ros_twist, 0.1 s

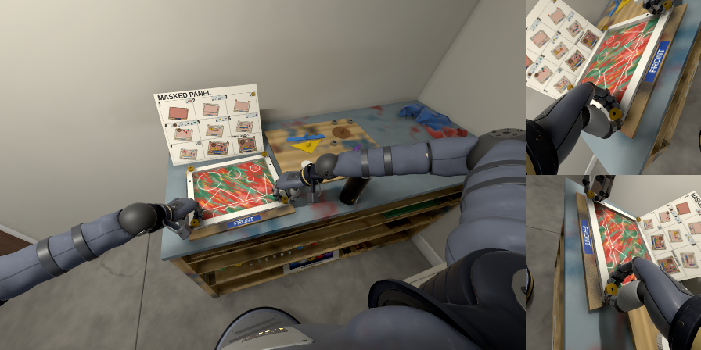R 471 -212 919, -1 -1 -100, 60 80 -1, 19, tips 15 31 124, 23 64 125, 6 65 125, -10 40 61, -21 40 55. L 474 109 918, -1 1 -100, -79 61 1, 18, tips 16 -31 123, 23 -65 124, 5 -63 124, -10 -40 61, -21 -40 55. Base. Head -17 49. Camera 125 -22 1499, 63 -19 -75, -29 -96 0

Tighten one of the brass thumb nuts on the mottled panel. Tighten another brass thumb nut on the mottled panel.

right_twist: {linear: {x: 0.002, y: 0.000, z: -0.004}, angular: {x: -0.01, y: 0.02, z: -1.11}}
right_gripper: {position: 0.003}
right_thumb: {thumb_x: -0.004, thumb_y: 0.015, thumb_z: -0.004}
right_index: {index_x: 0.000, index_y: 0.000, index_z: 0.000}
right_middle: {middle_x: 0.000, middle_y: 0.000, middle_z: 0.000}
right_ring: {ring_x: 0.000, ring_y: 0.000, ring_z: 0.000}
right_little: {little_x: 0.000, little_y: 0.000, little_z: 0.000}
left_twist: {linear: {x: 0.000, y: 0.000, z: 0.000}, angular: {x: 0.03, y: -0.01, z: -1.13}}
left_gripper: {position: 0.003}
left_thumb: {thumb_x: -0.007, thumb_y: -0.010, thumb_z: -0.006}
left_index: {index_x: 0.000, index_y: 0.000, index_z: 0.000}
left_middle: {middle_x: -0.001, middle_y: 0.010, middle_z: -0.001}
left_ring: {ring_x: 0.001, ring_y: -0.005, ring_z: -0.014}
left_little: {little_x: -0.003, little_y: 0.001, little_z: -0.013}
cmd_vel: {linear: {x: 0.000, y: 0.000}, angular: {z: 0.00}}
head: {pan: 0.00, tilt: 0.00}
